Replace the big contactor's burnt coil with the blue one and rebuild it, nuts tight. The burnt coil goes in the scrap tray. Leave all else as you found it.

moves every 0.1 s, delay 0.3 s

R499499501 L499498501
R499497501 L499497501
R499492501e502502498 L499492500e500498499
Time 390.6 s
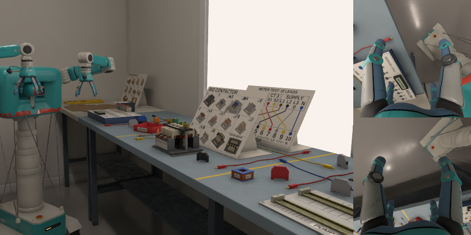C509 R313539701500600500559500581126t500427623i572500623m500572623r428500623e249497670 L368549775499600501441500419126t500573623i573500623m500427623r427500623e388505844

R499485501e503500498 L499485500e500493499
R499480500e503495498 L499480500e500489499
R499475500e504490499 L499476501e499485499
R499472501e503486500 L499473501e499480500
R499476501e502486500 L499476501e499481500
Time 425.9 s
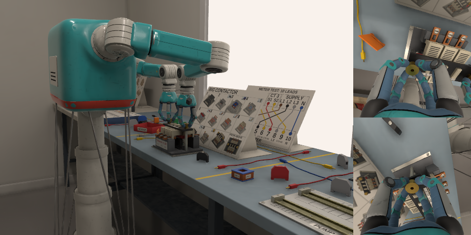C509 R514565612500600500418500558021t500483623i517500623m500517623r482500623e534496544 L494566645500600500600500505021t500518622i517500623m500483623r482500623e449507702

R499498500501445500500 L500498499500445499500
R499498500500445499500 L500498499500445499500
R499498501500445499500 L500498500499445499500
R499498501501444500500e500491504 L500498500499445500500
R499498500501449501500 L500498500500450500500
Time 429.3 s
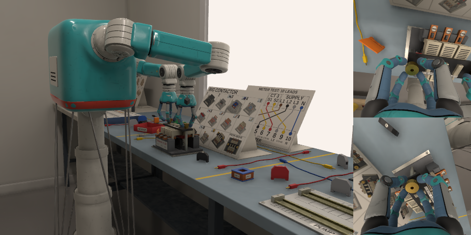C509 R514565613500600500446500584032t500478623i522500623m500523624r477500623e534497544 L494566645500600500594500467033t500523623i523500623m500477623r477500623e450505702

R499499500500555500500e499506499 L500499500501555500500
R500499499500550500500 L499499499501550500500
R500498499500530500500 L499499499500530500500
R499499499500510500500 L499498499500510500500
R499499500
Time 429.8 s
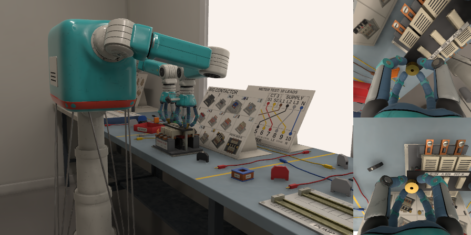C509 R514564612500600500543500590032t500478623i522500623m500523624r477500623e534501543 L494566645500600500522500402033t500523623i523500623m500477623r477500623e452499702

L499499500
Rt500505500i495500500m500494499r505500500 Lt500494500i495500500m500505500r505500500
hold
Rt500505500m500494500r505500500 Lt500494500i495500500r505500500
Rt500500499i495500500m500495500r505500500 Li495500500m500505500r505500500
Rt500503498i496500498m500496498r505500498 Lt500499499i495500500m500505500r505500500
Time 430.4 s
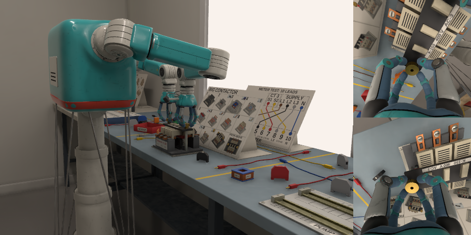C509 R514565612500600500551500586030t500478623i522500623m500522624r478500623e534502543 L494566645500600500513500401032t500522623i523500623m500477623r477500623e452499702

Rt500508496i490500495m500490494r511500495 Lt500496498i496500498m500504498r504500498
Rt500513494i484500491m500484491r516500491 Lt500491496i490500495m500509495r510500495
Rt500512495 Lt500487494i484500491m500515492r516500491
R499498500500495500500 L499499499500495500500t500487494i484500491m500516492r517500491
R499498500500475500500 L499498500500475500500r516500492
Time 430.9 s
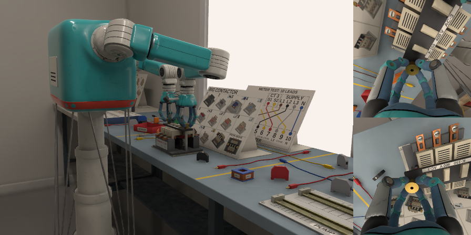C509 R514565612500600500551500586023t500482623i518500623m500518623r482500623e534502543 L494566645500600500513500401023t500518624i518500624m500482623r482500624e452499702

R499498500500455500500 L499498500499455500500
R499497500500446499500 L499498500499446500500
R499497500501445500500 L499498500500444500500i485500492
R499498500500444500500 L499498500500444500500
R499498500500444500500e501489503 L499498500500445500500
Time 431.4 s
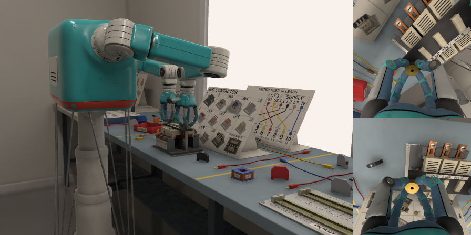C509 R514565612500600499508501600021t500482623i517500622m500517622r483500623e534501544 L494566645500600499555499417021t500517623i517500623m500483623r483500623e451501702

R499497500500445500500 L499498500500445499500
R499497500500445500500 L499498499500445499500
R499498500500445500500 L499498499499445500500
R500498500500445500500 L499498500499445500500
R500497500501445500500 L499498500500444500500
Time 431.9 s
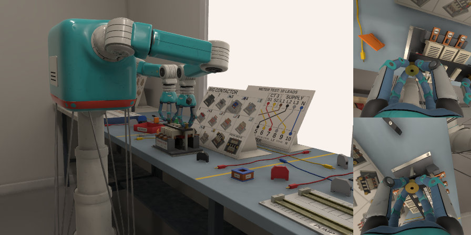C509 R514565612500600499412500548021t500482623i517500622m500517622r483500623e534495545 L494566645500600500599500516021t500517623i517500623m500483623r483500623e449508701

R499497500501445500500 L499498499500445500500
R499498500500445500500 L499498499499445499500
R499498500500444500500 L499498500499444499500
R499497500500444500500e500493503 L499498500500444500500
R499497500500450500500 L499499499500450500500
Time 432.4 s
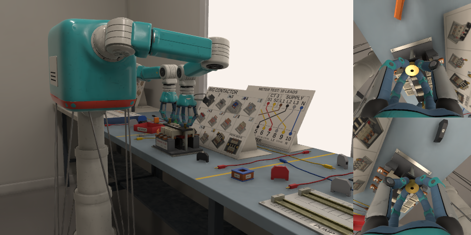C509 R514565612500600500414500450021t500483623i517500622m500517622r483500623e535493545 L494566645500600500536500593021t500517623i517500623m500483623r483500623e447515700

R499498500500470500500 L499499500500470500500
hold
hold
R499498500500500500500
hold
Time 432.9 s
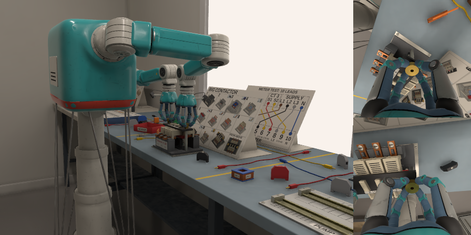C509 R514565612500600500465500406021t500483623i517500622m500517622r483500623e535491546 L494566645500600500469500595021t500517623i517500622m500483623r483500623e446521697

Rt500507497i489500495m500489495r511500495 Lt500491496i489501495m500511495r511501494
Rt500502499i497500499m500497499r503500499 Lt500497499i497500499m500503499r503500499
Rt500499500i501500500m500501500r499500500 Lt500501500i501500500m500499500r499500500
Rt500498500i502500500m500502500r498500500 Lt500502500i502500500m500498500r498500500
R499498500t500497500i503500500m500503500r497500500 Lt500504500i503500500m500497500r497500500
Li503500500m500497500r497500500
hold
Rt500499500m500501500 Lt500502500m500499500
R499499500500505500500t500499500i501500500m500501500r499500500 L500498499500505500500r499500500
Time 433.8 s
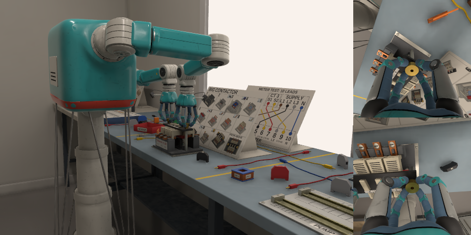C509 R514564612500600500465500406027t500480623i520500623m500520623r480500623e535491546 L494566645500600500469500595027t500520624i520500623m500480623r480500623e446521698

R500499500500525500500t500499500i501500500m500501500r499500500 L500498499500525500500i501500500
R500499499500545500500t500499500m500501500e500503499 L499499499500545500500m500499500
R500499499500553500500i501500500r499500500 L499498499500553500500
R499498499500555499500 L499498499500555500500
R499498499500556499500 L499498500501556500500
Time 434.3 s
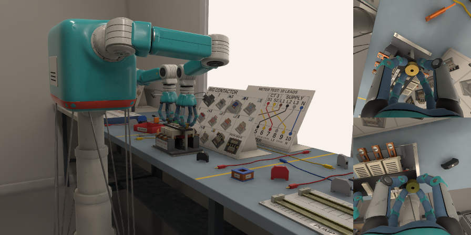C509 R514564613500600500443500418031t500478623i522500623m500522623r478500623e535492546 L495566645500600500494500600031t500522624i522500623m500478623r478500623e446518699

R499499500500555500500e500504498 L499499500501555500500
R499499500500555500500 L499499499500555500500
R499499500500555500500 L499498499500555500500
R499499499500556500500 L499498500501555500500
R500498499500556500500 L499499500501555500500
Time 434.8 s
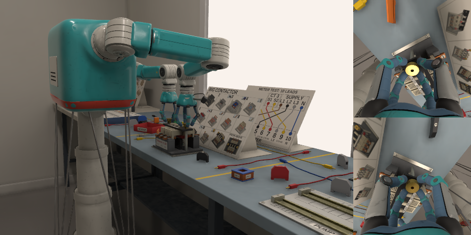C509 R514564612500600500400500507032t500477623i523500623m500522623r477500623e535494545 L494566645500600500583500556032t500523624i522500623m500477623r478500623e449510701

R499499499500555500500e500504498 L500499499500556500500
R499499500500555500500 L500498500500556500500
R499498500500555500500 L499498500501555501500
R499498500500556499500 L499498500501555500500
R499499499500556499500 L499499499500555500500
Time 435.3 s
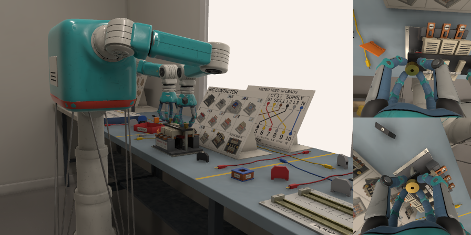C509 R514564612500600500446500584032t500477623i523500623m500522623r477500623e534497544 L494566645500600500594500467032t500523624i522500623m500477623r478500623e450505702

R499499499500550500500 L499499500500550500500
R499499500500530500500 L500499500500530500500
L500498499500511500500
hold
hold
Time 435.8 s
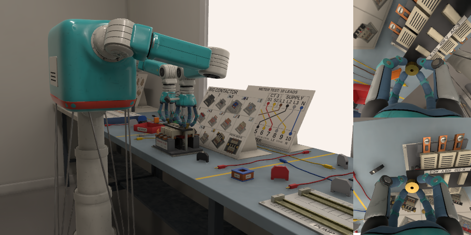C509 R514564612500600500543500590032t500477623i523500623m500522623r477500623e534502543 L494566645500600500523500403032t500523624i522500623m500477623r478500623e452499702

Rt500504500i495500500m500495500r505500500 Lt500494500i495500500m500505500r505500500
hold
Rt500504500m500495500r505500500 L499499500t500494500m500505500r505500500
Ri495500500m500495500r505500500 Lt500499500i495500500m500505500r501500500
Ri498500499m500498499r503500499 Lt500496498i497500498m500504498r504500498
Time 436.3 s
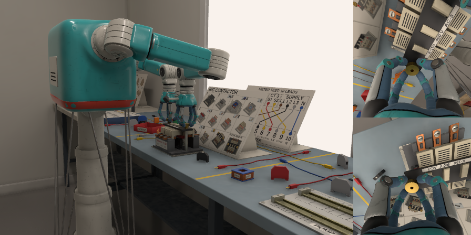C509 R514564612500600499551500586028t500479623i521500623m500521623r479500623e533502543 L495566645500600500513500401028t500520624i521500623m500479623r479500623e452499702

Rt500506497i492500496m500491496r509500496 Lt500492496i491500496m500510495r511500495
Rt500510495i486500492m500486492r515500492 Lt500487494i485500492m500515492r517500492
Rt500512494i484500491m500484491r517500491 Lt500487493i484500492m500516492r518500491
R499498499500495500500t500511495i484500492 L499498500500495500500r517500492
R499498499500475500500t500510495i485500493m500485493e502493499 L499498500500475500500r516500492
R499498499500455500500 L499498500500455500500t500488494
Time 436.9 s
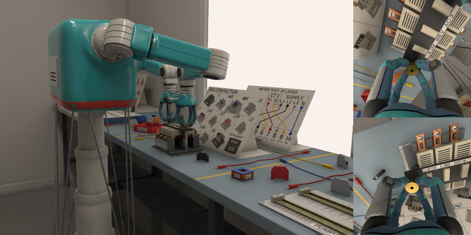C509 R514564612500600499551500586022t500482622i517500622m500517622r482500623e533502543 L494566645500600500513500401022t500517623i517500623m500482623r482500623e452499702

R499498500500447500500 L499498500500446500500
R499498500500445500500 L499498500500445500500
R499498499500444500500 L499498500500445499500
R499498499500445500500 L498498500500445499500
R499498500500445500500 L498498500500444500500
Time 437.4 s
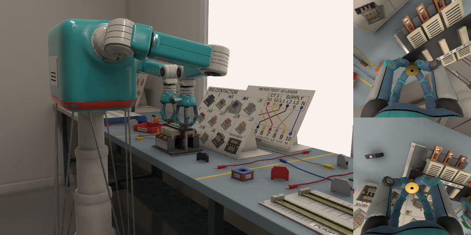C509 R514564612500600500477500597022t500482622i517500622m500517623r483500623e534499544 L495566645499600500579500438021t500517623i517500622m500482623r483500623e451503702

R499498500500444500500e501490503 L498498500500444500500
R499498500500444500500 L498498500500445500500
R499498500500445500500 L498498500499445500500
R499498500500445500500 L498498500500444500500
R499498500500445500500 L498498500500444500500
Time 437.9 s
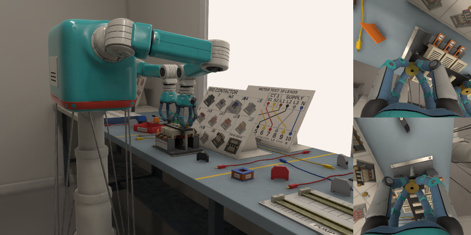C509 R514564612500600500404500529021t500482622i517500622m500517623r483500623e535494545 L494566645500600500593500536021t500517623i517500622m500482623r482500623e449509701

R499498500500444500500 L498498499500445499500
R499498500500444500500 L498498499500445499500
R499498500501445500500e500491503 L499498499500445500500
R499498500501450500500 L499498500499450500500
R499498500500470499500 L499498500499470500500
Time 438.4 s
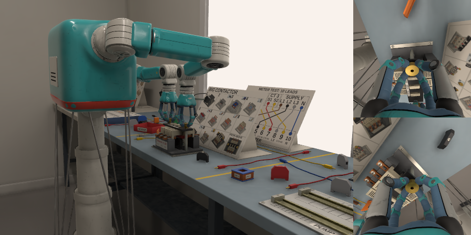C509 R514564612500600499420500441021t500482622i518500622m500517623r483500623e535493546 L494566645500600500526500596021t500517623i517500622m500482623r482500623e447515700

R499498500500489500500 L499498500500489500500
R499498500500498500500
hold
hold
Rt500509496r515500493 Lt500489495i486501493m500515493r516501492
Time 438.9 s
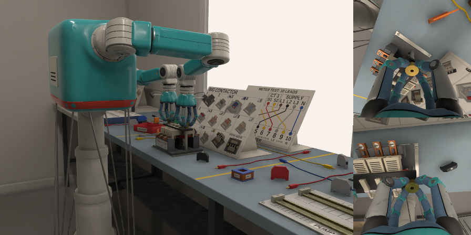C509 R514564612500600500466500406021t500482622i517500622m500517623r483500623e535490546 L494566645500600500468500595021t500517623i517500622m500482623r482500623e446520698

Rt500504498i493500497m500493497r507500497 Lt500494498i493500497m500507497r508500497
Rt500499500i501500500m500501500r499500500 Lt500501500i500500501m500499500r499500500
Rt500498500i502500500m500502500r498500500 Lt500502500i502500500m500498500r498500500
Rt500497500i503500500m500503500r497500500 Lt500503500i503500500m500497500r497500500
Lt500503499i503500499m500497499r497500499
Ri502500500m500502500r498500500 L499499499m500498500r498500500
Ri502500500m500502500r498500500 Lt500502500m500499500
Rt500499500i502500500m500502500r498500500 Lr499500500
R499499499500515500500m500502500r498500500 L499499499500515500500i501500500
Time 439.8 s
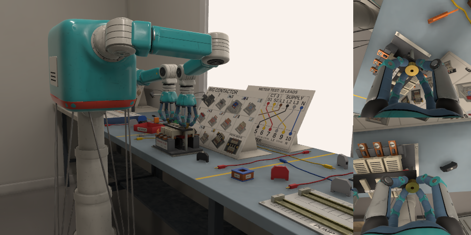C509 R514564612500600500465500406028t500479622i521500623m500520623r479500623e535490546 L494566645500600500469500595029t500521623i520500623m500479623r479500623e446520698

R500499500500537500500t500498500 L499499499500537500500t500501500i501500501
R500499500500550500500 L500498500501551500500
R499499499500554500500 L499498500501555500500
R499499499500555500500t500500501 L499498500500555500500
R500499500500556500500 L499499499500555500500
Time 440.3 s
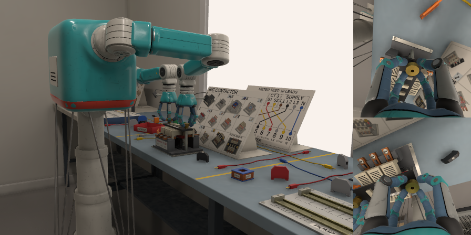C509 R514564612500600500427500431033t500477622i523500623m500523623r477500623e535491546 L494566645500600500515500599031t500523623i522500623m500478623r478500623e447516699

R499498500500556500500e500503499 L499499499500555500500
R499498499500555500500 L499498500500555501500
R499499499500555500500 L499498500501555500500
R499499499500555500500 L500499499501555500500
R499498500500555500500 L500499499500555500500
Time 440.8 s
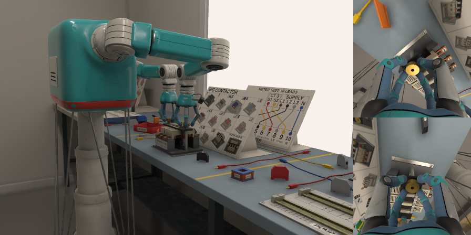C509 R514564612500600500404500528033t500477623i523500623m500523623r477500623e535494545 L494566645500600500593500538032t500523623i522500623m500478623r478500623e449509701

R499499500500555500500 L499498500500555500500
R499499500500555500500e499505499 L499498500500555500500
R499499499500555500500 L499499500501555500500
R499499499500556500500 L499499500501555500500
R499499499500555500500 L499498500500555501500
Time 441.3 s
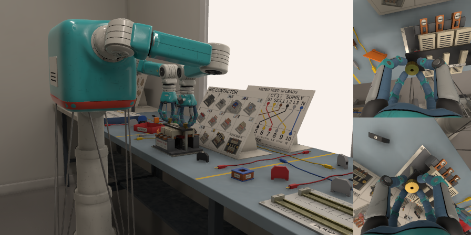C509 R514564612500600500475500597033t500477623i523500623m500523623r477500623e534498544 L494566645500600500580500440032t500523623i522500623m500478623r478500623e451503702

R500498500500540500500 L500498500500541501500
R499498500500518500500 L500499500500519500500
R499498499500505500500 L499499499
R499499499
Rt500501500m500499500 Lt500499500i499500500
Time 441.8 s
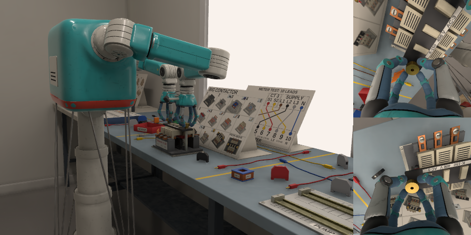C509 R514564612500600500551500586033t500477623i523500623m500523623r477500623e534502543 L494566645500600500514500401032t500523623i522500623m500478623r478500623e452498702

Rt500506500i496500500m500495500r505500500 Lt500495500i495500500m500504500r504500500
hold
Rt500506500i496500500m500495500 Lt500495500i495500500m500504500r504500500
Rt500505500i496500500m500495500r505500500 Lt500500499i499500500m500504500r504500500
Rt500500499i496500500m500499500r505500500 Lt500500499m500505500r505500500
Rt500500499i498500500r501500500 Lt500496499i494500498m500503499r503500499
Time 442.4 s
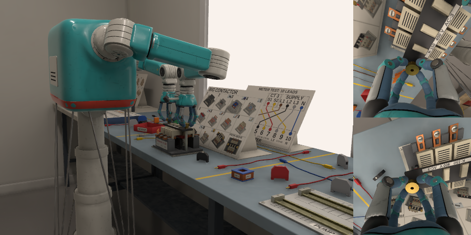C509 R514564612500600500551500586025t500481624i520500623m500520623r480500623e534502543 L494566645500600500513500401026t500519623i520500624m500480623r480500623e452498702

Rt500507497i494500498m500492497r506500497 Lt500491497i488500495m500509496r509500496
Rt500512495i489500494m500486493r512500493 Lt500490496i485500493m500511494r511500494
Rt500514494i484500492m500482491r517500491
Ri484500492 Li487500494
R499498500500485500500 L499498500500485500500
R499498500500463500500e502491502 L499498500500463500500
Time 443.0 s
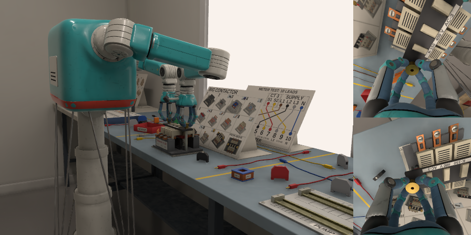C509 R514564612500600500551500586021t500483623i518500623m500518623r483500623e534502543 L494566645500600500513500401022t500518623i518500623m500483623r483500623e452499702

R499498500500449499500 L499498500500449499500
R499498500501446499500 L498498500500446499500
R499498500500445500500 L499498500500445500500
R499498500500445500500 L499498499500444500500
R499498500500444500500 L498498500500444499500t500491496i486501493m500512494r512501494
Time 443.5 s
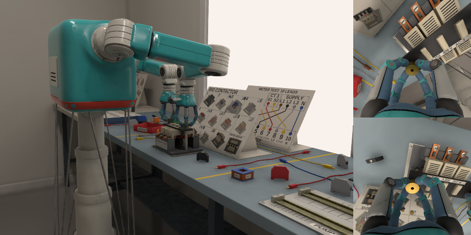C509 R514564612500600500487500599021t500484623i517500623m500518623r483500623e534499543 L494566645500600500572500430022t500518623i518500623m500483623r483500623e451502702

R499498500500444500500 L498498500500445499500
R499498500500445500500e501490502 L499498499499445500500
R499498500500445499500 L499498499499444500500t500489495i485501492m500513493r514501493
R499498500501445499500 L499498499500445500500i484501492m500514493r514501493
R499498500501445500500 L499498499500445500500i484501492r514501493
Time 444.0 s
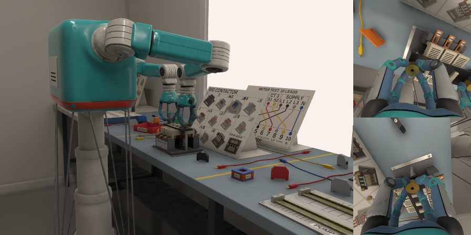C509 R514564612500600500413500548021t500484623i517500623m500518623r483500623e535496544 L494566645500600500599500516022t500518623i518500623m500483622r483500623e449507702

R499498500500444500500 L499498499500445500500t500488495i483501492r515501492
R499498500500444499500 L499498499500445499500i483501492r515501492
R499499500500445500500 L499498499500445499500i484501492r515501492
R499499500500445500500 L499498500500445500500i483501492r515501493
R499498499500459500500 L499498500499459500500
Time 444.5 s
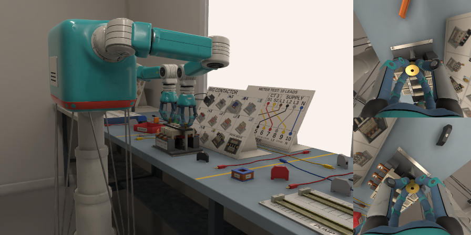C509 R514564612500600500414500449021t500484623i517500623m500518623r483500623e535492545 L494566645500600500536500593021t500518623i517500623m500483622r483500622e448514700

R499498499500481500500 L499498499500481500500
Re500496501 Lt500492496i489501495m500510495r511501495
Li489501495r511501495
Li488501495r511501495
Li488501495r511501495
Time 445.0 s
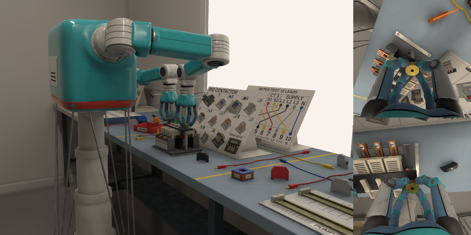C509 R514564612500600500465500406021t500484623i517500623m500518623r483500623e535491546 L494566645499600500469499595021t500518623i517500623m500483622r482500623e446520698

hold
Rt500509496i489500495m500488494r511500495 Lt500494497i492501496m500507497r508501496
Rt500503499i497500499m500496499r503500499 Lt500498499i497500499m500502499r502500499
Rt500499500i501500500m500501500r499500500 Lt500501500i501500500m500499500r499500500
Rt500498500i502500500m500502500r498500500 Lt500502500i502500500m500498500r498500500
Rt500497500i503500500m500503500r497500500 Lt500503500i503500500m500497500r497500500
Rt500496500i504500500m500504500r496500500 Lt500503500i503500500m500497500
Ri503500500 Lm500498500
R499499500i501500500m500502500r499500500 L499499500i502500500
Ri501500500r499500500 Lm500499500r499500500
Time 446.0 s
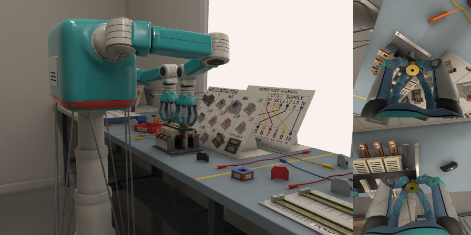C509 R514564612500600500465500406027t500481624i520500623m500521623r480500623e535490546 L494565644499600500469499595027t500521623i520500623m500480623r479500623e446520698

Rt500499499
R499499500501505500500 L499498500500505500500
R499499500500525500500 L499498500500525500500
R500498499500545500500 L499499499500545500500
R500498499500554500500 L499499499500554500500
R499499499500555500500 L499498499500555500500
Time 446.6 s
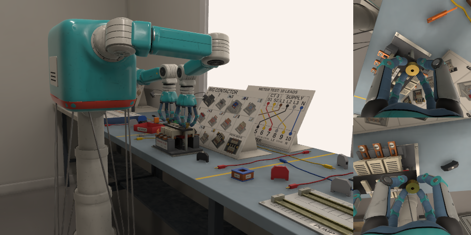C509 R514564612500600500451500413032t500477623i523500623m500523624r477500623e535491546 L494565645500600500485500599031t500523623i522500624m500478623r478500623e446518698

R499499499500555500500e500503499 L499498500500555500500
R499498500500555500500 L499499500500555500500
R500498500500556500500 L499499500501555500500
R499499500500556500500 L499498500501556500500
R499499499500555500500 L499498499500555500500
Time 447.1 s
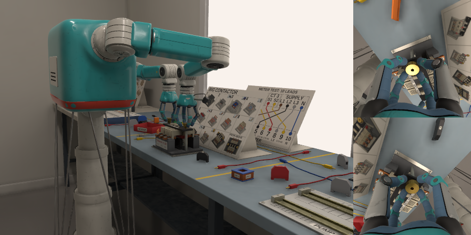C509 R514564612500600501400500496033t500477623i523500623m500523624r477500623e535493545 L494565645500600500576500565031t500523623i523500624m500478623r478500623e448511701

R499499499500555500500e499506500 L499499500500555500500
R499499499500555501500 L499499500501555500500
R499499500500555501500 L500498500501555500500
R499499500500555500500 L499499500500555501500
R499499499500555500500e499505499 L499498500500555500500
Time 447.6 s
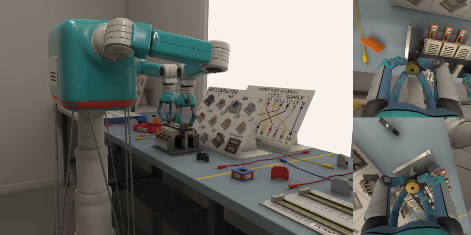C509 R514564612500600500447500585033t500477623i523500623m500523624r477500623e535497544 L494565645500600500594500467031t500523623i523500624m500478623r478500623e450504702

R499498499500555500500 L499498500501555500500
R499498500500550500500 L500499499501550500500
R499499499500530500500 L500499499500530500500
R500499500500511500500
hold
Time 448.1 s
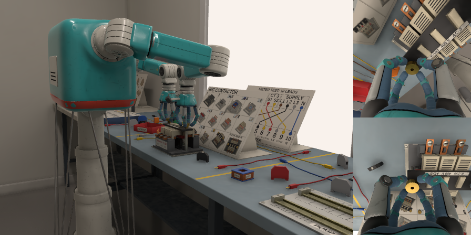C509 R514564612500600500543500590033t500477623i523500623m500523624r477500623e534501543 L494565645500600500523500403031t500523623i523500624m500478623r478500623e452499702

L499499499500500500500
R499498499t500504500i495500500m500494500r505500500 Lt500494499i494500499m500504500r505500500
Lt500494499
Rt500504500i495500500m500494500r505500500 Lt500495500i494500500
Rt500504500i495500500m500494499r505500500 Li500500501m500504500r505500500
Rt500503500i500500499m500499499r501500500 Lt500499499i497500499m500503499r503500499
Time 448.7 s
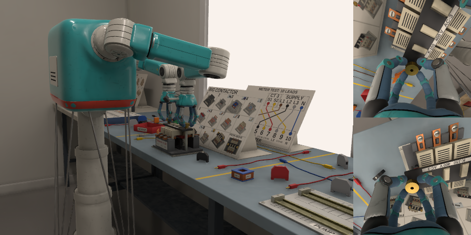C509 R514564612500600500551500586029t500479623i521500623m500521624r479500623e534501543 L494565645500600500514500401027t500520623i520500623m500479623r479500623e452498702

Rt500504498i493500497m500492496r507500497 Lt500494497i490500495m500509496r509500496
Rt500508496i487500493m500485493r513500493 L499499500t500492496i487500493m500511494r511500494
Rt500509495i484500493m500483492r515500492 Li488500494
R499499500500495500500t500507497i488500495m500487494r511500495 L499498500500495500500m500510496
R499498500500475500500 L499498500500475500500m500509496
R499498500500455500500 L499498500500455500500
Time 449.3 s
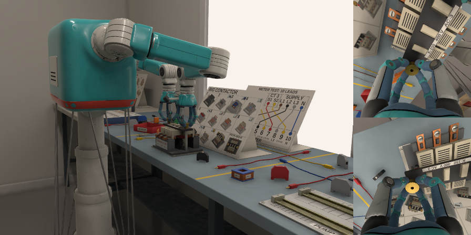C509 R514564612500600500551500586022t500482623i518500623m500518623r483500623e534501543 L494566645500600500514500401022t500517623i518500623m500482622r483500623e452498702

R499498500500446500500 L499498500500446500500
R499498499500444499500 L499498500500445499500
R499498500500445499500e502489501 L498498500500445499500
R499498500500445500500 L498498500499445500500
R499498500500445500500 L498498500499445500500
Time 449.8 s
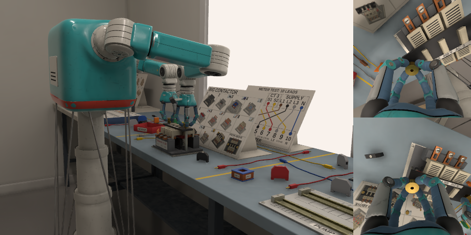C509 R514564612500600500487500599022t500482623i518500623m500517623r483500623e534499544 L494566645500600500572500431022t500517623i518500623m500482622r483500623e451501702

R499498499500445500500 L498498500500444500500t500491496i487500494m500512495r513500494
R499498499500444500500 L498498500500444500500t500490495i485500493m500513494r515500493
R499498500500444500500 L498498499500445500500i484501492m500514493r515501492
R499498500501445499500t500508496i487500494m500486494r513500494 L498498499500445500500
R499498499501445499500t500507497i488500495m500488495r511500495e501492501 L498498499499445500500i485501492
